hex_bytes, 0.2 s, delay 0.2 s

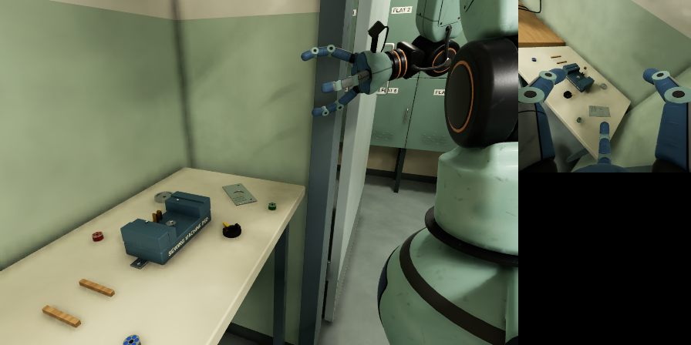R 122 63 632, -97 24 -10, -10 4 99, 123, tips 0 -70 147, 60 35 147, -60 35 147. Base. Camera 356, 0 38 93, 100 1 0

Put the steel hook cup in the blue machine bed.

86A876A0A7506528515408008348017BC7CF7FF8447CE7FF800800800
